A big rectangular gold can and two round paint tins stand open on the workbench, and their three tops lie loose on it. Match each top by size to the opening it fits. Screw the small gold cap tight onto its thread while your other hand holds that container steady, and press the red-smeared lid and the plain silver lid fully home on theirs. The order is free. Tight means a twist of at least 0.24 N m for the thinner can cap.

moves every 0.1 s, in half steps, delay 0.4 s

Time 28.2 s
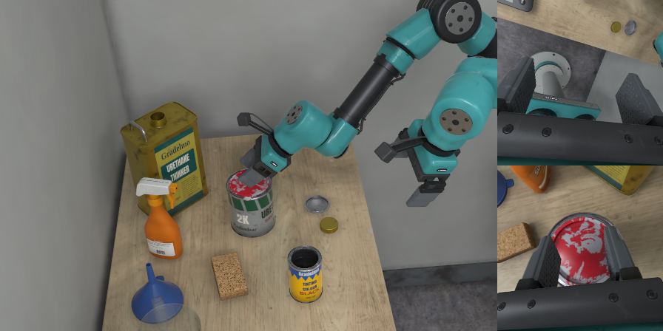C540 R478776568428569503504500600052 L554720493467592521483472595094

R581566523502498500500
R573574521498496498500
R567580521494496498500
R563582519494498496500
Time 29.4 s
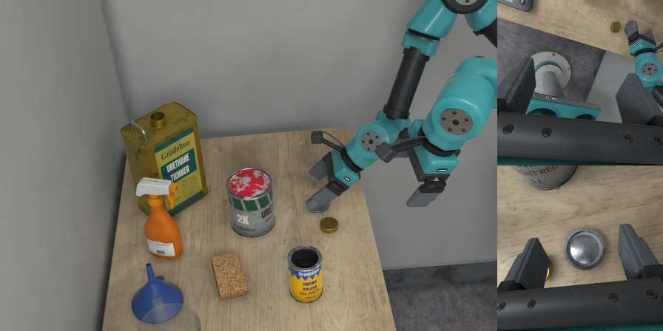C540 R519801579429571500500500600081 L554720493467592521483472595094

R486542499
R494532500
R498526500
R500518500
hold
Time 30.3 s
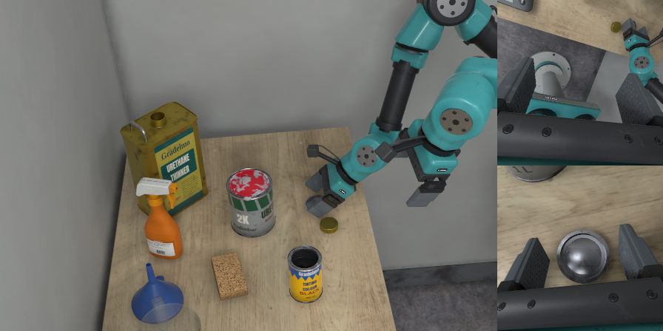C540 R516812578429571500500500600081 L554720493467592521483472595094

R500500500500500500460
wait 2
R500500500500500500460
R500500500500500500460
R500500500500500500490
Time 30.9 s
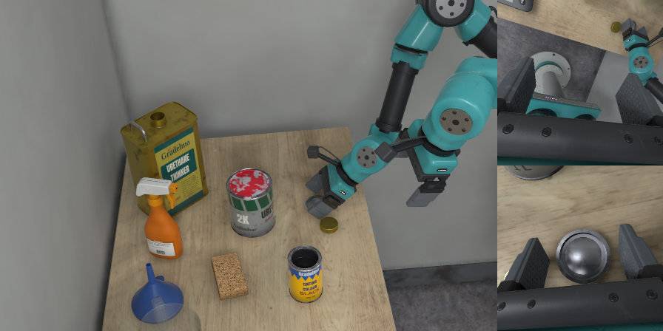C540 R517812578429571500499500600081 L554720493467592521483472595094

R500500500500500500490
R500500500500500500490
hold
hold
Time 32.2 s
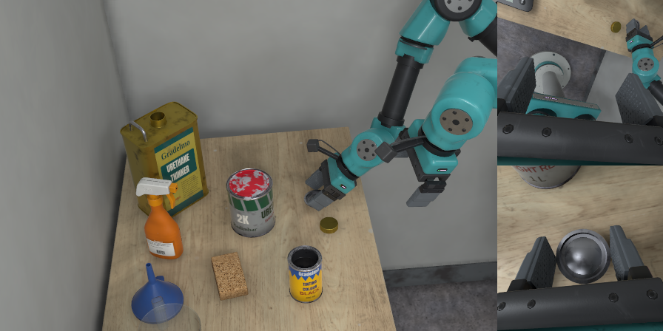C540 R516804576429571499498500600063 L554720493467592521483472595094

R494456412500488500500
R494456410500490500500
R494458410500490500500
R494462408498488500500
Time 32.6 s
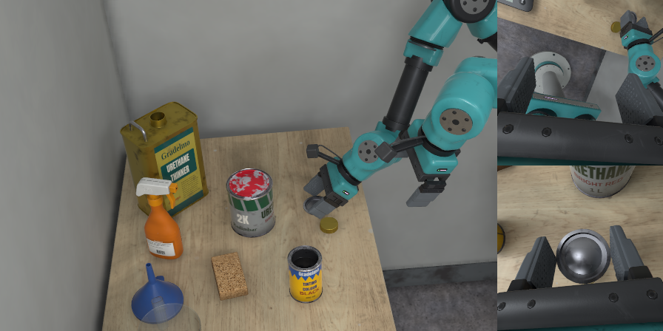C540 R515794557429570495490498599063 L554720493467592521483472595094

R494464406498488502500
R494474408498490502500
R494484410498490500500
R495498432498492498500
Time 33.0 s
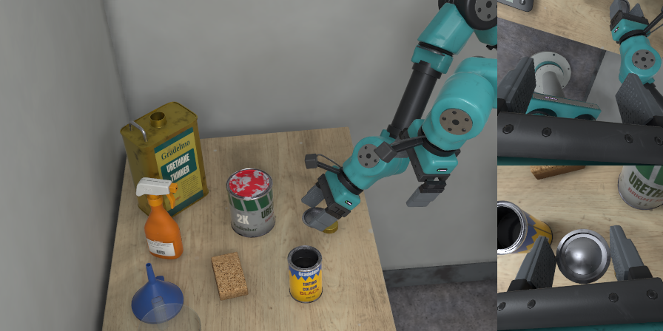C540 R513784537430571488482498598063 L554720493467592521483472595094

R498508452
R499506478
hold
R500500502
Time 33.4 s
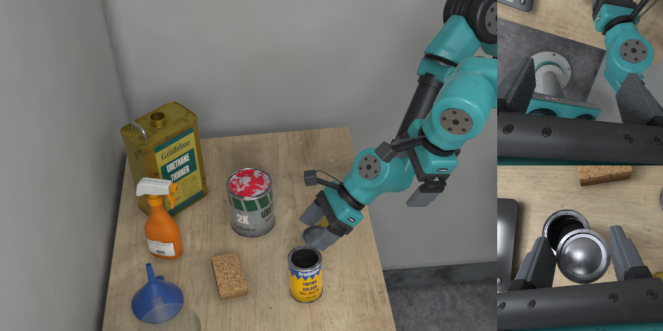C540 R512780517431570482474499597063 L554720493467592521483472595094

hold
R496502500
R482506495
R470510493
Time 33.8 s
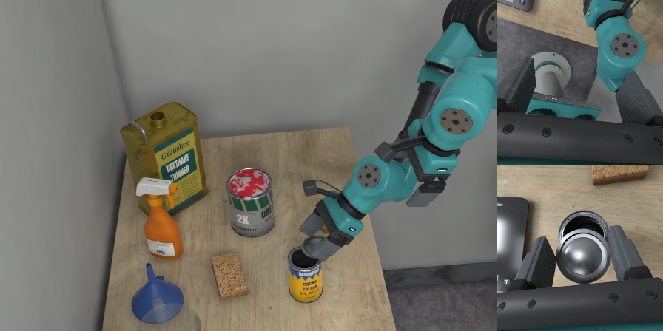C540 R512781513432570481473500596063 L554720493467592521483472595094

R470514493
R478516495
R488516497
R496514500
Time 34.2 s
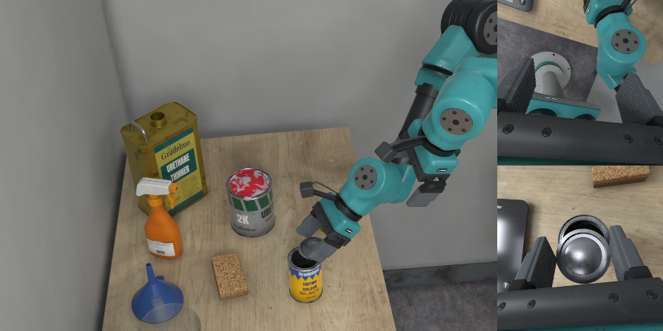C540 R509782512432571481473500596063 L554720493467592521483472595094

R500506500
R500502500500500498510
hold
hold
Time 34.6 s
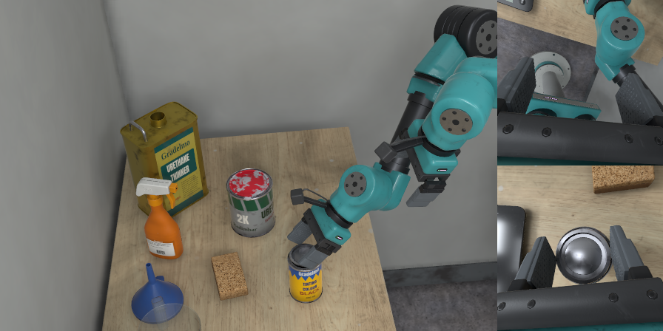C540 R505785511432571481473500596063 L554720493467592521483472595094

hold
hold
hold
R500492500
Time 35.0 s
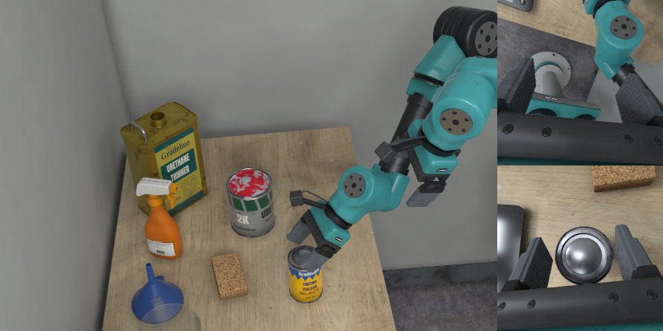C540 R505786511432571481473500596073 L554720493467592521483472595094

R500486500
R500486500
R498492500
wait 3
R500500500500498500460
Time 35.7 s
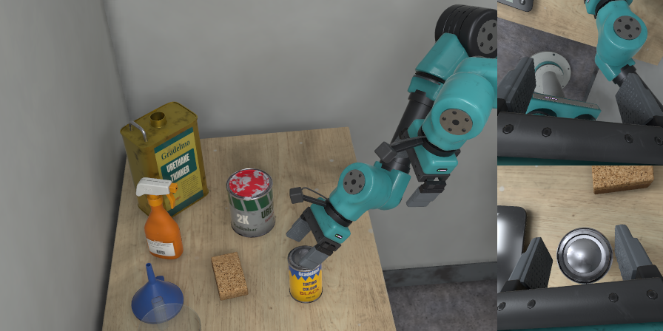C540 R505784511432571481473500596073 L554720493467592521483472595094

R500500500500498500460
R500500500500500500460
hold
hold
hold
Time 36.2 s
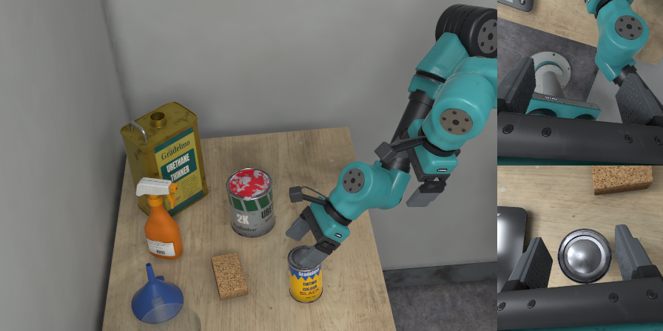C540 R505783511432571481473500596071 L554720493467592521483472595094

hold
hold
R500504500
R500512500
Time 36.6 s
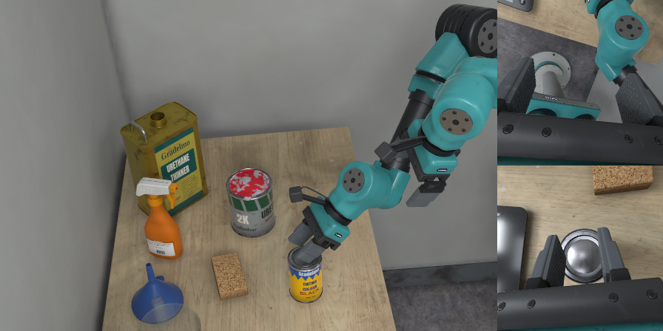C540 R505783511432571481473500596035 L554720493467592521483472595094

R500518500
R500520500
R500522500
R500530500
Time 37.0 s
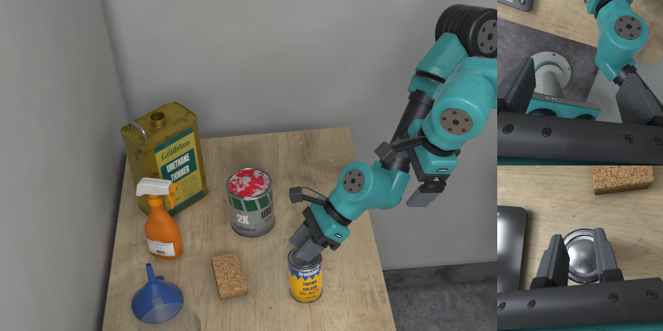C540 R505784511432571481473500596031 L554720493467592521483472595094

R498536500
R498542502
R500544500
R500544500
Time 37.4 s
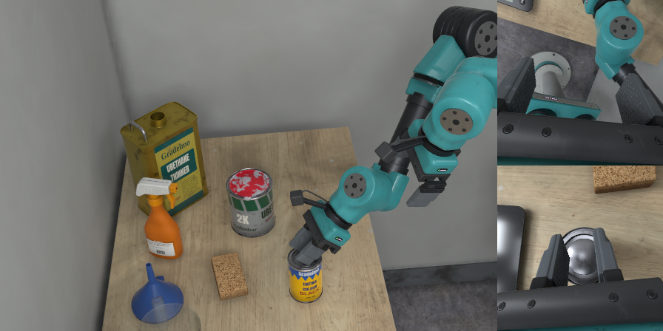C540 R505786511432570481473500596031 L554720493467592521483472595094

hold
hold
R498518500
R498492500
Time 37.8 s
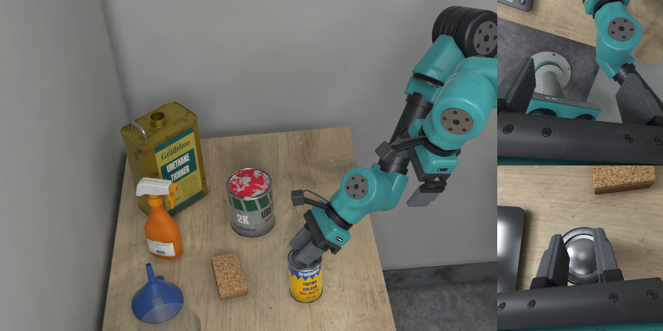C540 R505786511431569480473500596031 L554720493467592521483472595094

R494462504500500500500
R487438513500502504505
R466442539500508504500
R447454562498512506507
R437460575498512510500
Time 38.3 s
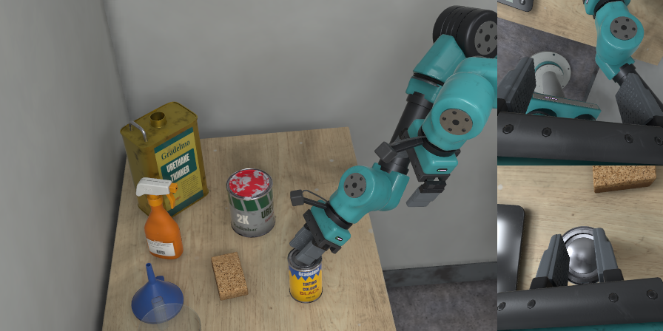C540 R505785511432571481473500596031 L554720493467592521483472595094

R437464575500512510504
R433464577500514510500
R435464573500512510505
R435464575499512512500
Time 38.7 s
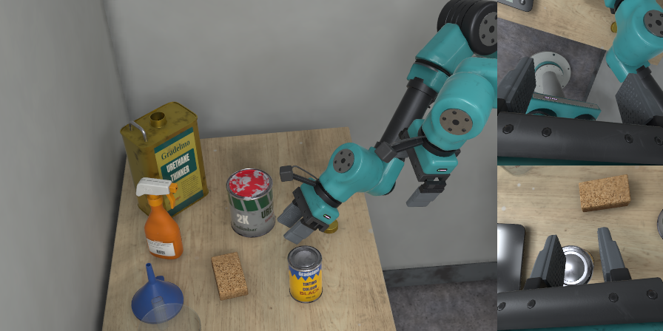C540 R498773519429568483478500597040 L554720493467592521483472595094

R435464577501514512504
R437464575501514512500
R437464575499512512505
R435464577501512512500
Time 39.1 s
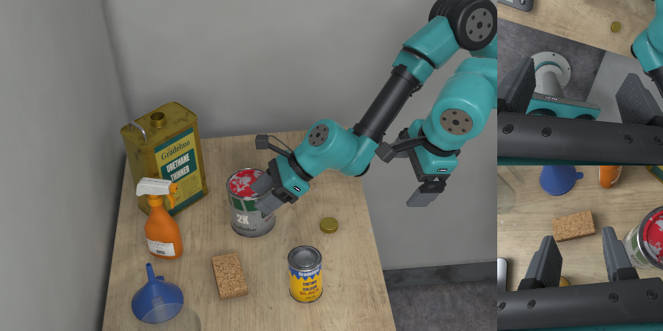C540 R484766536423563490487500599049 L554720493467592521483472595094

R435464573501514512500
R435462575501514514500
R435462577501514516500
R437462577501514516500
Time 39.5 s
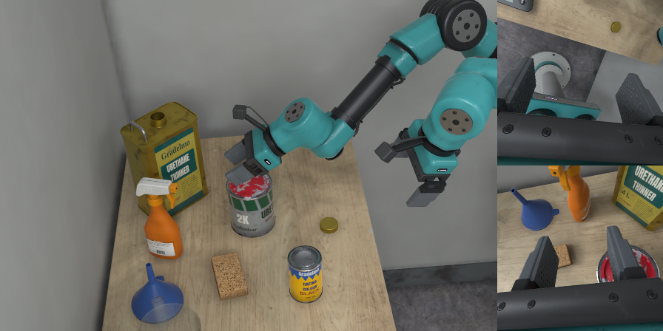C540 R469758553417555498497499600058 L554720493467592521483472595094

R437462577501516516500
R439464571499516518500
R441466568499514518500
R454472556501512514500
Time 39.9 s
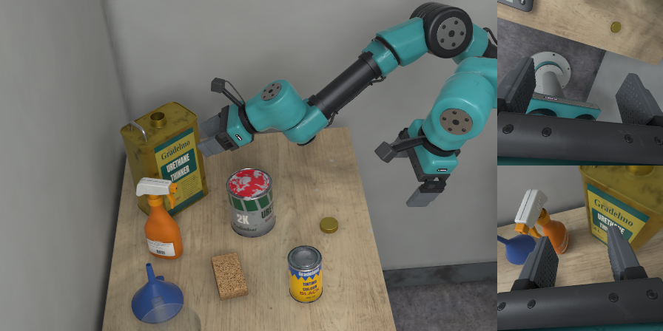C540 R455750569412547507507498600058 L554720493467592521483472595094

R470482537501508512500
R483490517500504508500
hold
hold
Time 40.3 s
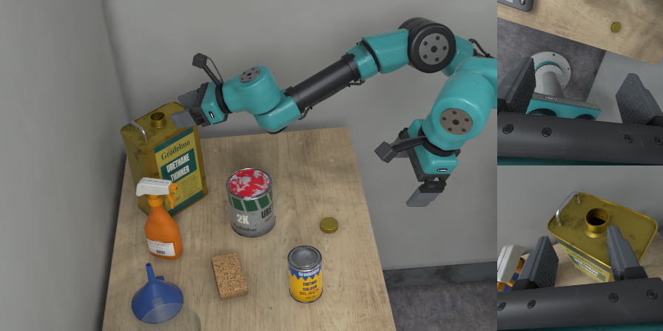C540 R441742586408536517518499598058 L554720493467592521483472595094

hold
R480518505
R462536508500500500496
R458548508
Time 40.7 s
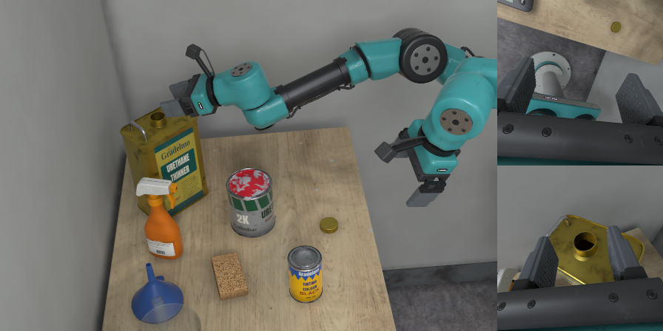C540 R437739590407531521522500598058 L554720493467592521483472595094

R468540507
R476534505
R486522503
R494510502
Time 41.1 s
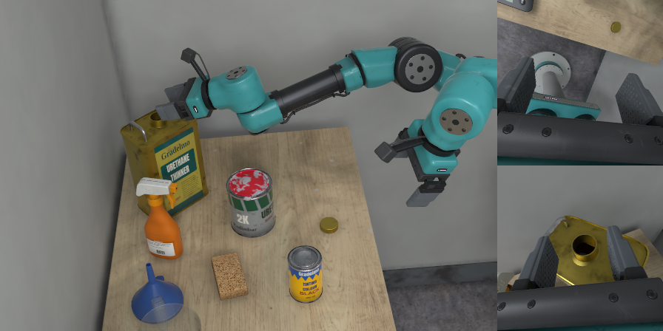C540 R432743591407531521522500598054 L554720493467592521483472595094

R498502500
hold
hold
R500500500500500500460
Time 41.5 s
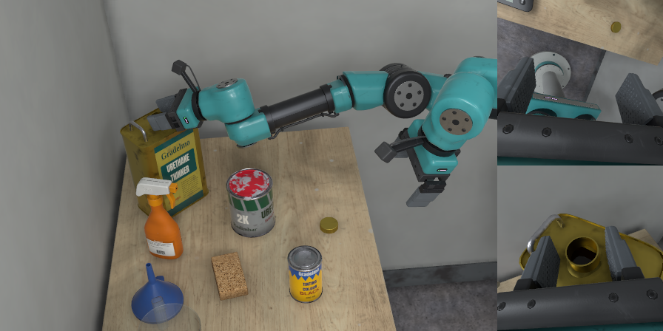C540 R427750593407531521522500598054 L554720493467592521483472595094

R500500500500500500460
R500500500500500500460
R500500500500500500460
R500500500500500500463
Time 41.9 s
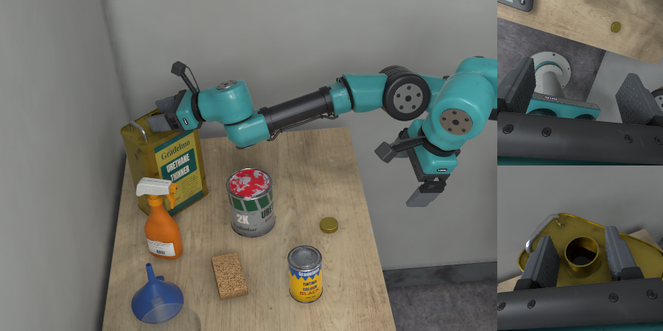C540 R427751593407531521522500598054 L554720493467592521483472595094

hold
hold
hold
R500494498
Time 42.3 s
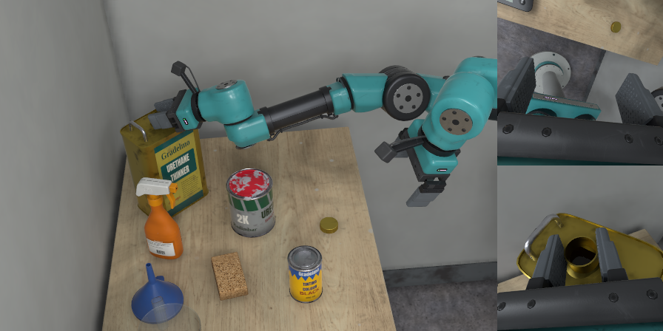C540 R427751593407531521522500598036 L554720493467592521483472595094

R502488498
R508478500
R516466505500502500500
R528460511
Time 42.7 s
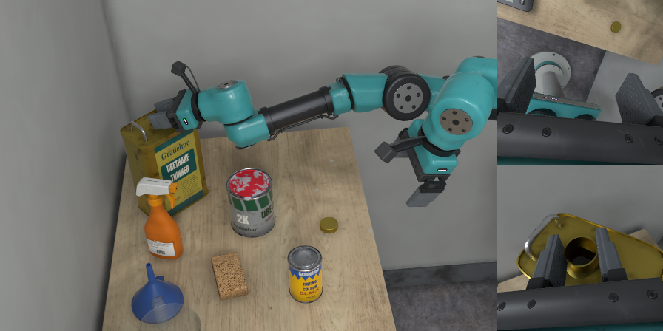C540 R427751593407531521522500598036 L554720493467592521483472595094

R537460514500502502500
R547470520500504502500
R559476520502504502500
R571488525502506502500
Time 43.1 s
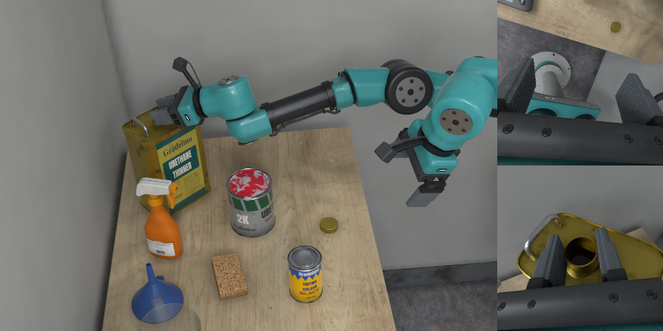C540 R429747593408532522523500597036 L554720493467592521483472595094

R581490529500506502500
R589492532500506500500
R593492534500508502500
R595492534500508502500
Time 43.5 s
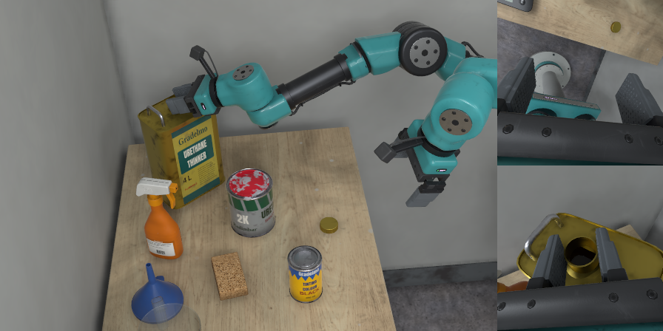C540 R440743597408531525526500597036 L553720493467592521483472595094

R595494534500508502500
R593494534500508500500
R589494532500508502500
R583492532500506502500
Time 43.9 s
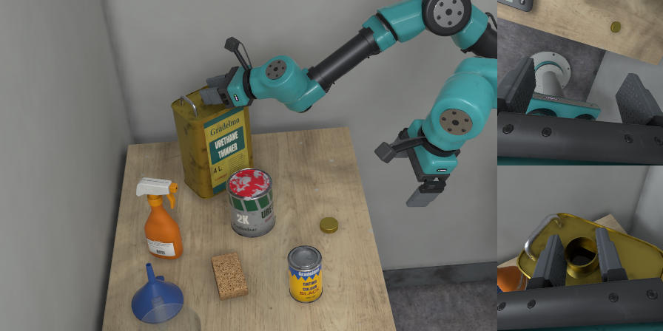C540 R460743604410531530531500595036 L554720493467592521483472595094

R575494527502506502500
R563496523502506502500
R551500520500506502500
R539508516
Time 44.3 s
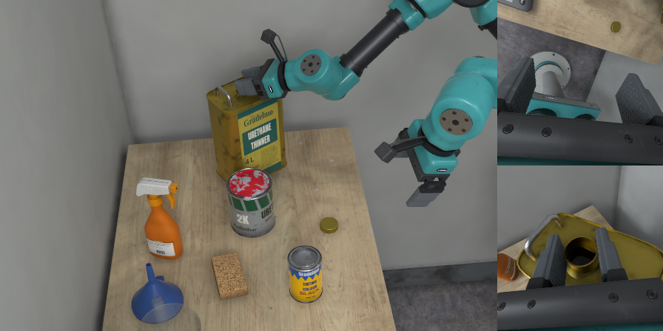C540 R480743611412532534536500593036 L554720493467592521483472595094

R530516511
R518522509502502502500
R510520504
R504514500
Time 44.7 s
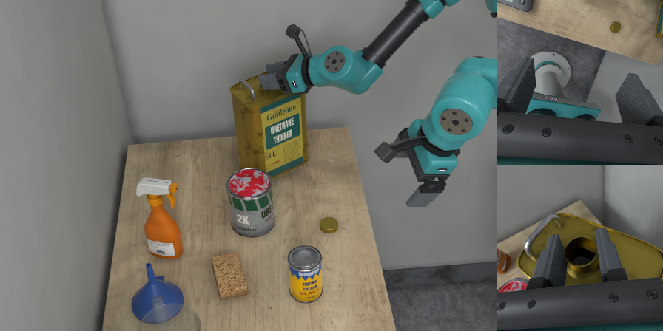C540 R493744615413532538540500592036 L554720493467592521483472595094

R502508500
hold
R500502500500500500517
hold
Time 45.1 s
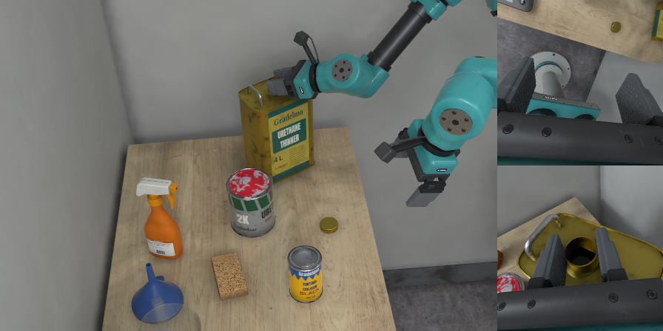C540 R496749617413531539540500591036 L554720493467592521483472595094

R502502500500500500500
hold
R500504500
hold
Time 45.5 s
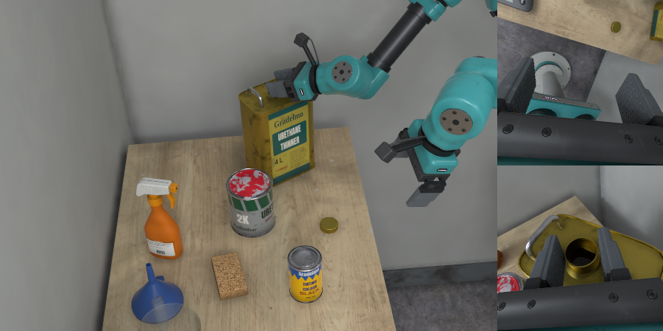C540 R496750617413531539541500591045 L554720493467592521483472595094

hold
hold
R502470492
R509442480498502498500
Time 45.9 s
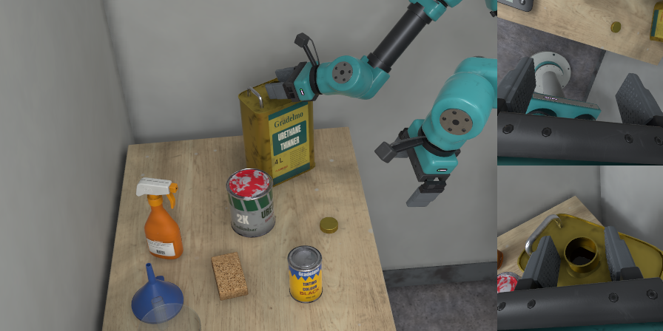C540 R497750617413531539541500591053 L554720493467592521483472595094

R524456447492502490500
R535492417487502477503
R540524414487504471500
R535552425487504467500
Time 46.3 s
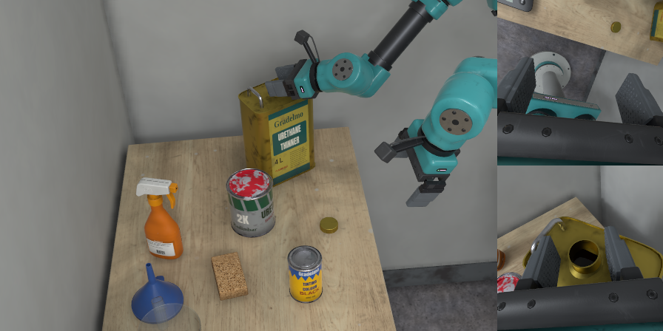C540 R497746616413531539541500591053 L554720493467592521483472595094

R531566435488504463500
R528568443488506463500
R526568447487506465500
R526568451485506465504
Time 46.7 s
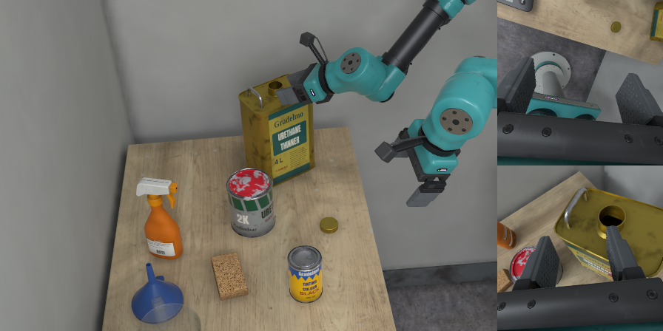C540 R504746600421549537543501590056 L554720493467592521483472595094

R524566455485508465500
R524566455485508467500
R524566455481508467500
R524566455481508467500
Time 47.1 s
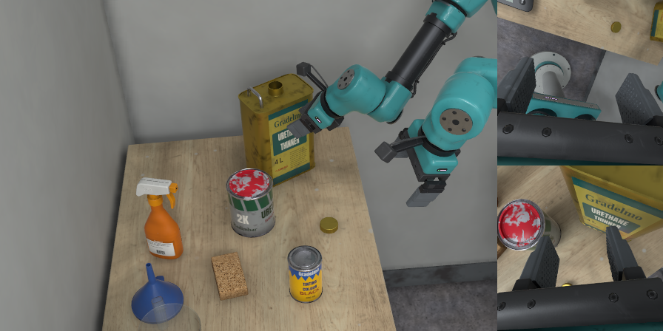C540 R511761587439571534546497589056 L554720493467592521483472595094

R524566455479506469500
R524564455479506469500
R524564453477506469500
R524568449477508471500
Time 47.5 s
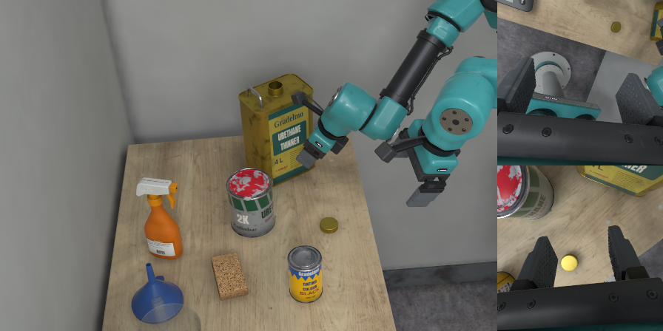C540 R516776577460588527551497586060 L554720493467592521483472595094

R524570451477508471500
R524570455477506473500
R515558473485504483500
R507546486492504492500
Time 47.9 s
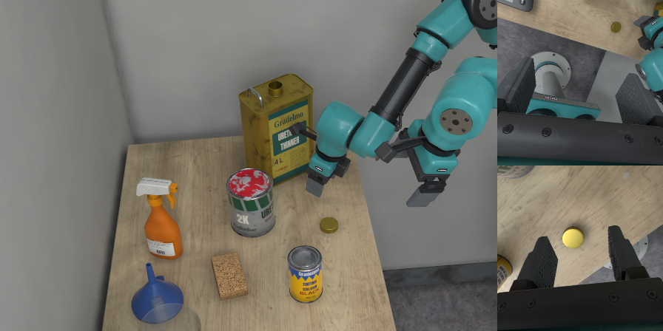C540 R521790567483598513554498584060 L554720493467592521483472595094

R502526496
hold
hold
hold
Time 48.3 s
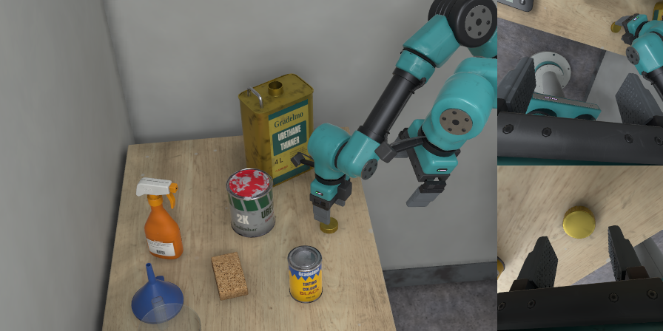C540 R526804559499600501558500582060 L554720493467592521483472595094

R498524502500500500497
R496546504500500500495
R496546504
R500530502
R500516500
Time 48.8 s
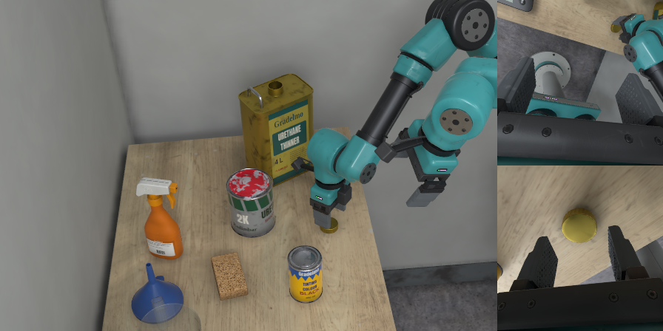C540 R526806559500600500558500581060 L554720493467592521483472595094

hold
hold
R500500500500500500460
R500500500500500500460
